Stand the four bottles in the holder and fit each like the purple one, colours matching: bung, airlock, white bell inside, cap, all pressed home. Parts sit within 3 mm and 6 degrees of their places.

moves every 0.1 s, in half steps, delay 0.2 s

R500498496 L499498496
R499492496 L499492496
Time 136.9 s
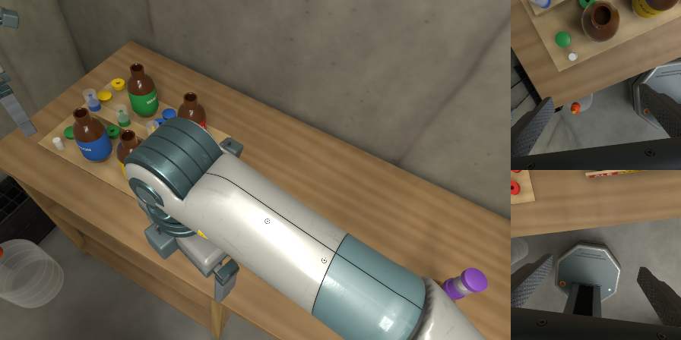C556 R486632293500600500572500430128e552576240 L381652378500600500572500431128e303585344

R499480496e499484503 L499478496e501488504
R499460498e499464503 L499460496e501470504
R501444497e499448503 L499442496e501454504
R500436496e498442501 L499434496e501450504
R500436496e498444501 L500434496e503454503
R500446496e498452501 L499446498e501460504
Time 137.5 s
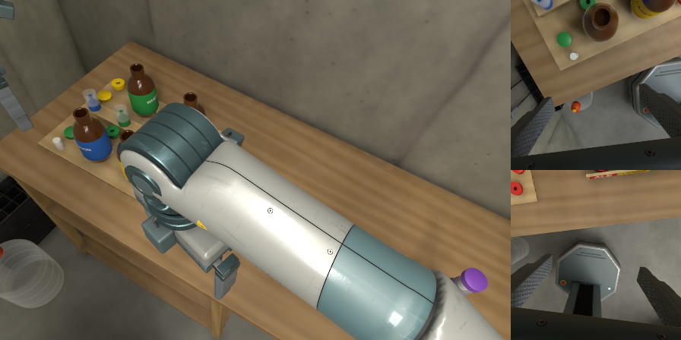C556 R486627293500600500572500430128e552570240 L381647378500600500572500431128e303580344

R501456497e499458503 L499458496e501462504
R499472498e501468504 L499472496e501466504
hold
hold
hold
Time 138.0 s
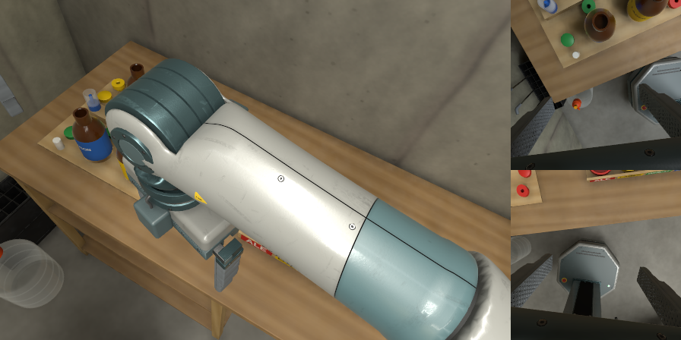C556 R486616293500600500572500430128e552560240 L381636378500600500572500431128e303569344

hold
hold
R500496496 L499496496 B501500495
B503500484
B506499468
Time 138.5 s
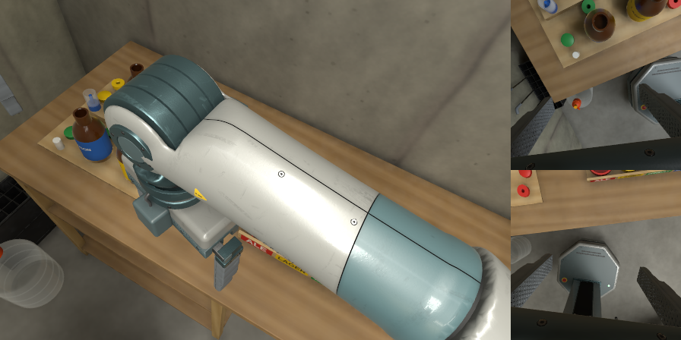C556 R486615293500600500572500430128e552559240 L381636378500600500572500431128e303568344

B509499452
B512498440
B514498433
B514498430
B514498430
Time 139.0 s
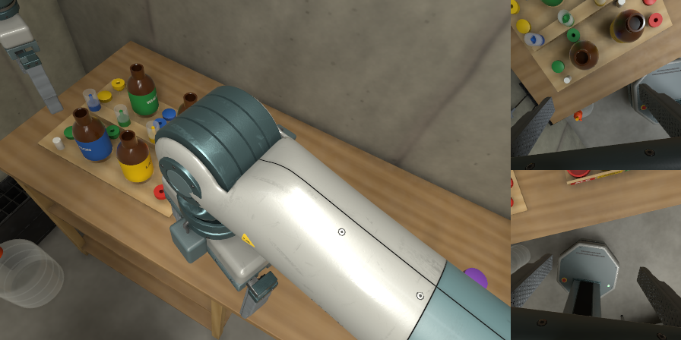C556 R499615284500600500562500422128e557559223 L406635383500600500562500422128e325568359

B513498434
B511498444
B508499456
B505499471
hold
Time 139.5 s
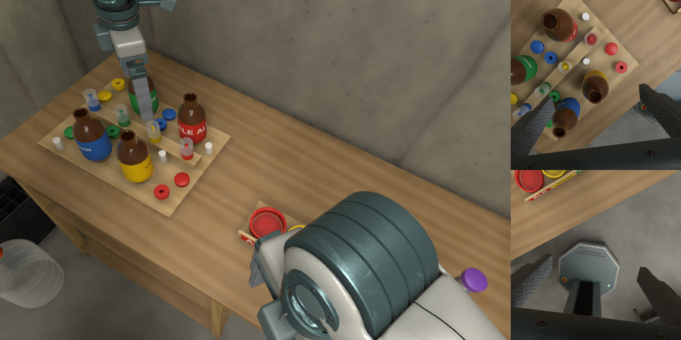C556 R519615264500600500541500409128e561559191 L453635382500600500542500409128e368568379

hold
hold
hold
hold
hold
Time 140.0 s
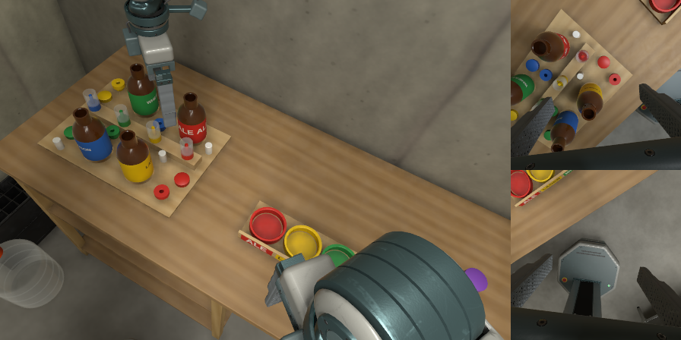C556 R522615259500600500537500407128e561558184 L462635380500600500537500407128e377567381

hold
hold
hold
hold
hold
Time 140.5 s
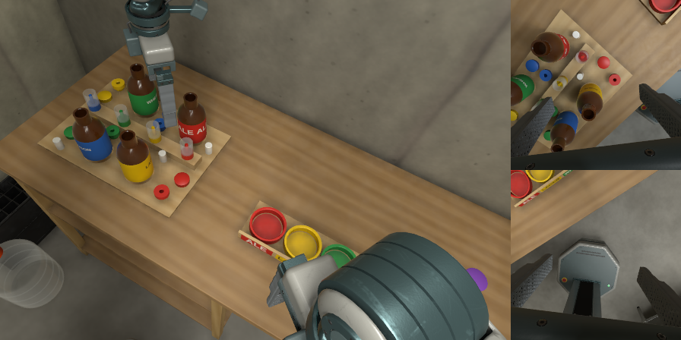C556 R522615259500600500537500407128e561559184 L462635380500600500537500407128e377568381

L496496500
L493494503503498501500
L486490508e495498498
L481486512505498502500e492496497
L478484515505496502500e485496495
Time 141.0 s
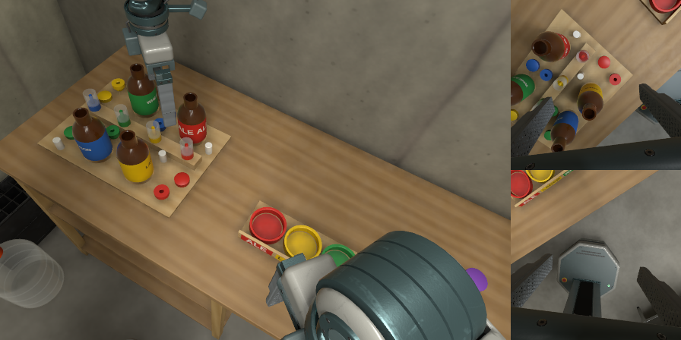C556 R522615259500600500537500407128e561559184 L462635381500600500537500407128e377567381

L473482519507496502500e486492492
L469480520507494502500e481488490
L462478523507494502500e475484486
L456476525508492503500e473484485
L450476527508490503500e468486482
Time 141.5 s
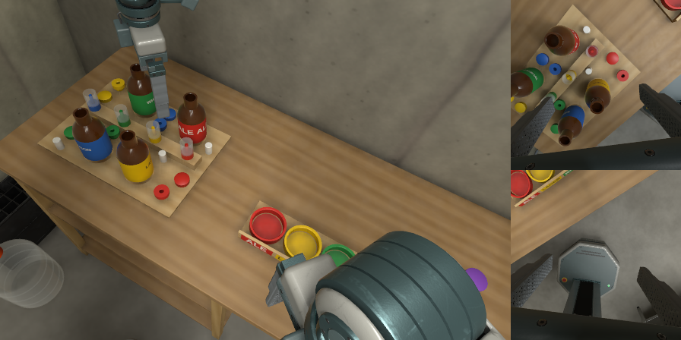C556 R522615259500600500537500407128e561559184 L457632385498600504540504408128e373564379

L444476528508490503500e464488479
L440478527505488502500e459492477
L435480525505488502500e454494475
L432482524504486500500e453498473
L427486521503484501500e451504472
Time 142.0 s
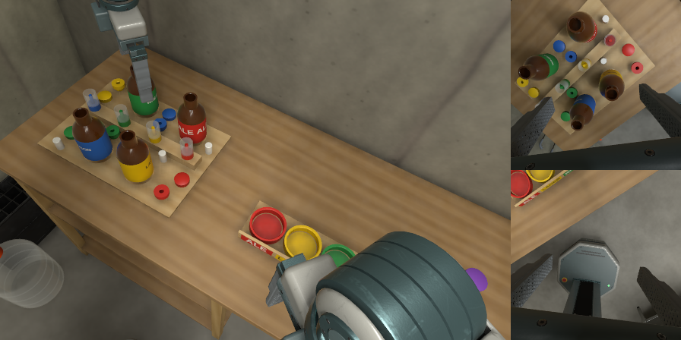C556 R522615259500600500537500407128e561559184 L447628391496600509546509412128e365560374

L425492518503484501500e447506469
L424496514500484500500e449510468
L425500511500484500500e445520467
L427506506497484499500e449522468
L430510503497484497500e452530469
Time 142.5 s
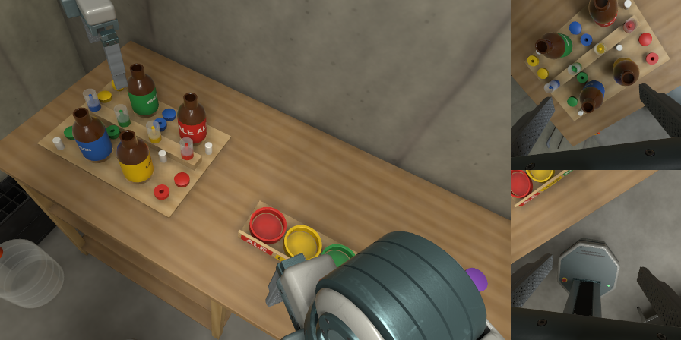C556 R522615259500600500537500407128e561559184 L432626396495599510555511417128e353560367

L435516499495486498500e452532469
L440518495495486498500e457534471
L446522493495488498500e462534474
L452522491494488496500e464532473
L457522488494490496500e467532474
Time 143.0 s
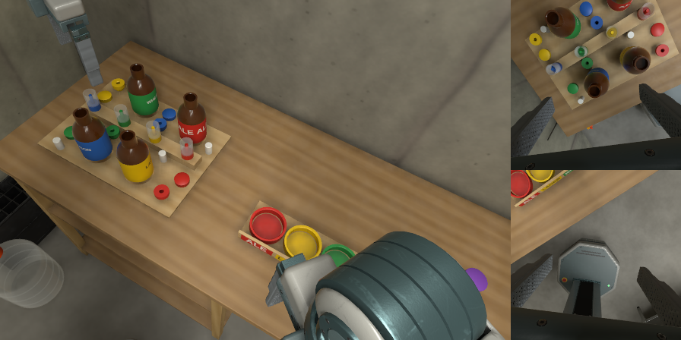C556 R522615259500600500537500407128e561559184 L417629397496600506565507424128e342565359

L465522487494492496500e473530478
L472520487495494498500e482526486
L479516489495494498500e485524489
L484512491e488520492
L489508493e494514496
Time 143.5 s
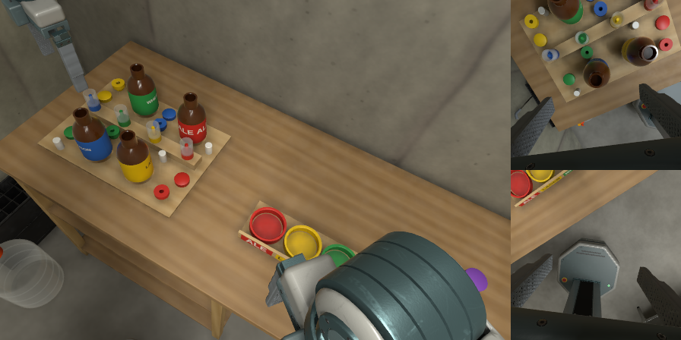C556 R522615259500600500537500407128e561559184 L409634395499600502570502429128e335572354

L492502495499498498500
hold
hold
hold
L499498498
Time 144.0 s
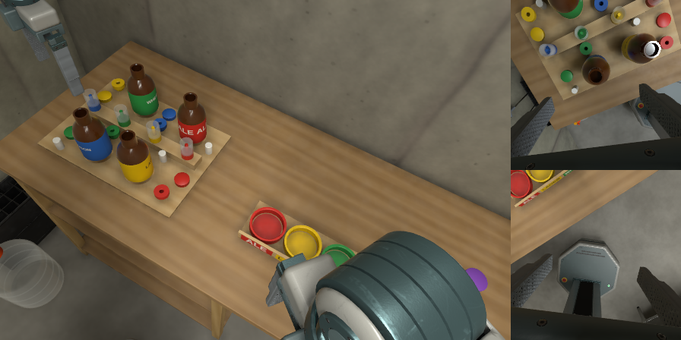C556 R522615259500600500537500407128e561559184 L406636394500600500572500430128e333575352

hold
hold
hold
L498496494
hold
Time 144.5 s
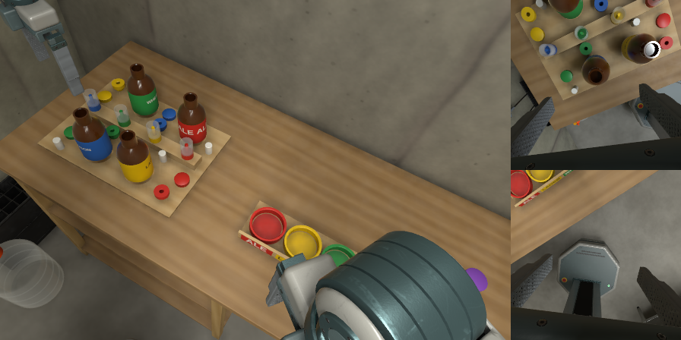C556 R522615259500600500537500407128e561559184 L406636394500600500572500430128e333575352

hold
hold
hold
L499514496
L500532496500500500472
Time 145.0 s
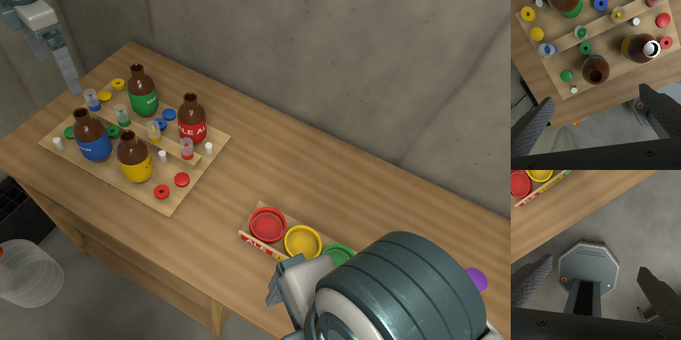C556 R522615259500600500537500407128e561559184 L406636394500600500572500430128e332575351

L500556496
L499570496e504510505
L499572496e501514504
L499562496
L499548496
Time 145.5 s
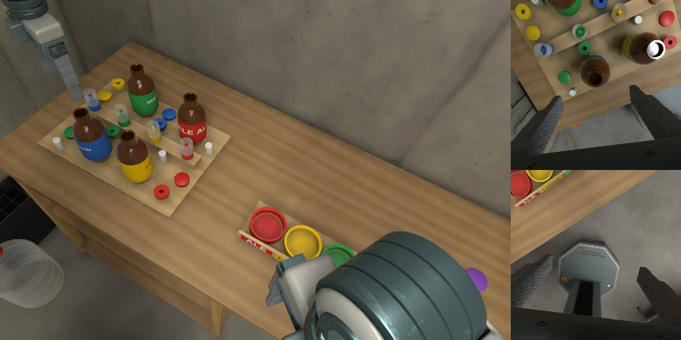C556 R522615259500600500537500407128e561559184 L407644394500600500572500430100e332575352

L499532496
L499518496
hold
hold
hold
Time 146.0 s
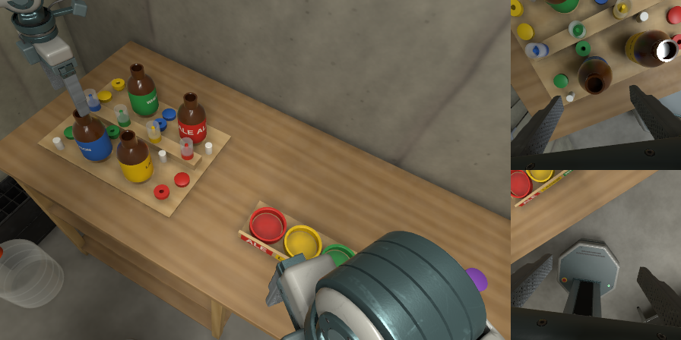C556 R522615259500600500537500407128e561559184 L406654394500600500572500430100e333577352

L501504502
L504514505
L504528505
L503540501
L500556500e511512513
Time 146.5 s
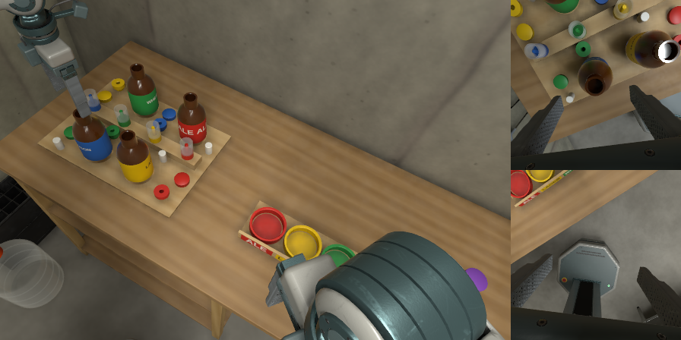C556 R522615259500600500537500407128e561559184 L407656394500600500572500430100e333577352

L499574498e515516516
L499588498e515518518
L499596496e519516521
L499590496e521516522
L499582496
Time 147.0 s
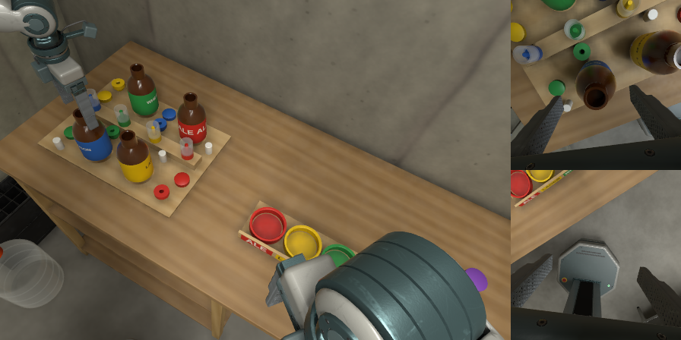C556 R522615259500600500537500407128e561559184 L407669395500600499572500430100e335579355

L499566496
L497550499
L499530498
L499514498
hold
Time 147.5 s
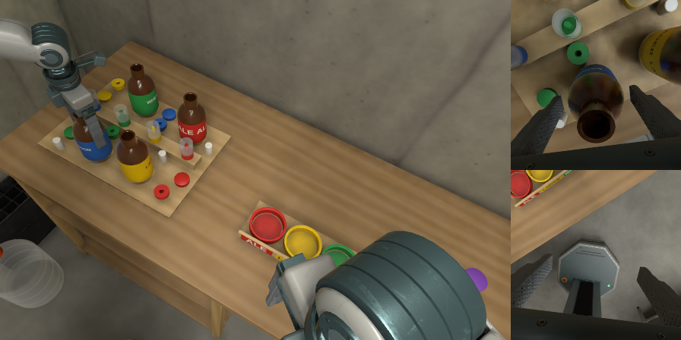C556 R522615259500600500537500407128e561559184 L407686395500600500572500430100e339581359

hold
L499498496
L499498496500500500460
L499498496500500500460
L499498498500500500460
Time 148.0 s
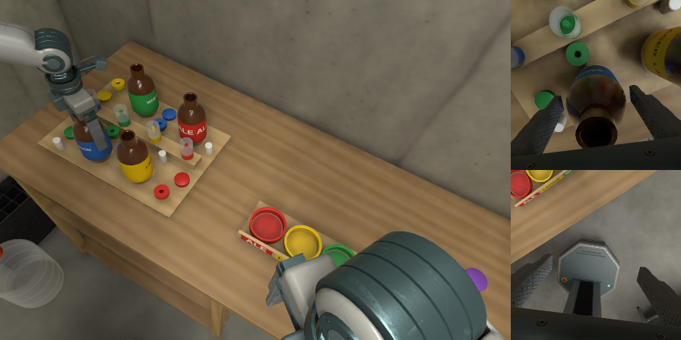C556 R522615259500600500537500407128e561559184 L407689395500600500572500430100e340582360

L499498498500500500460
L499498498500500500490
L499498498500500500490
L499490498500500500490
L499474498
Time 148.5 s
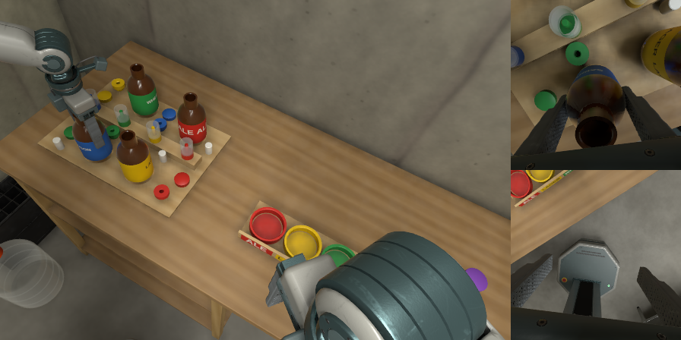C556 R522615259500600500537500407128e561559184 L407689395500600500572500430077e340582360

L499454498e487498488
L499436496
L499428496
L499436496
L499454498
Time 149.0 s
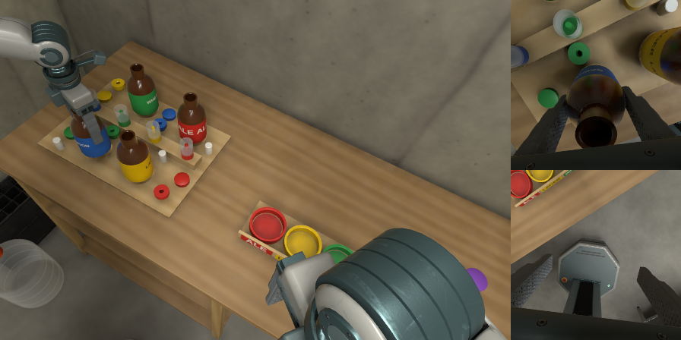C556 R522615260500600500537500407128e561559184 L407684395500600499572500430077e338581358

hold
L501488497
hold
hold
L499492496
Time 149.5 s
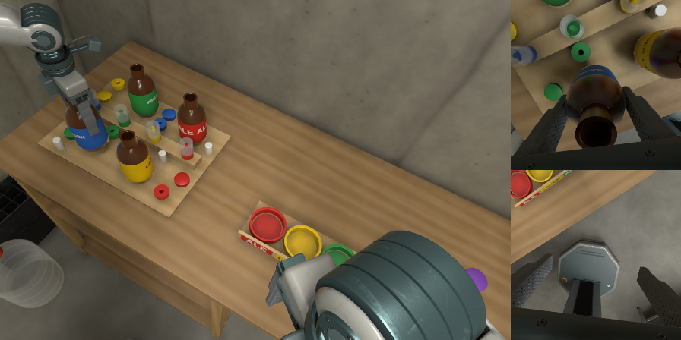C556 R522615259500600500537500407128e561559184 L407676395500600500572500430077e336579356

L499488496
L504468494
L514442491e497500497
L526408484502502499500e499498498
L536386478502504499500e503498503
